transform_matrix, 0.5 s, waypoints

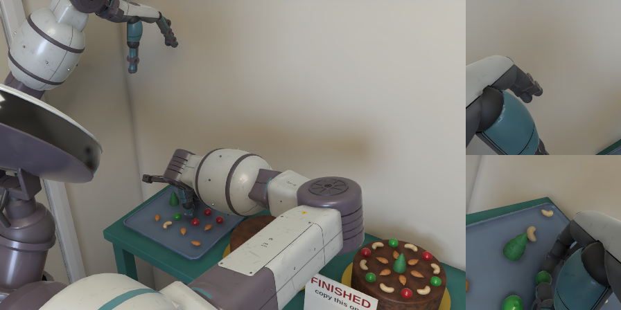R 759 220 854, 5 2 -100, 92 39 5, 5, tips 24 38 133, 27 73 135, 9 54 89. L 790 345 1289, 22 -1 -98, -97 12 -22, 119, tips 22 14 152, 30 -130 154, 6 -130 154. Camera -131 -520 1726, 71 48 -52, 55 -84 -2
right matrix: -0.393 0.919 0.045 0.759 0.920 0.392 0.016 0.220 -0.003 0.048 -0.999 0.854; gripper: 0.005; thumb: 0.024 0.038 0.133; index: 0.027 0.073 0.135; middle: 0.009 0.054 0.089
left matrix: -0.119 -0.968 0.222 0.790 -0.993 0.120 -0.008 0.345 -0.019 -0.221 -0.975 1.289; gripper: 0.119; thumb: 0.022 0.014 0.152; index: 0.030 -0.130 0.154; middle: 0.006 -0.130 0.154

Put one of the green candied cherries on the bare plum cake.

right matrix: -0.393 0.919 0.045 0.758 0.920 0.392 0.016 0.217 -0.003 0.048 -0.999 0.867; gripper: 0.000; thumb: 0.024 0.042 0.132; index: 0.028 0.070 0.134; middle: 0.009 0.055 0.082
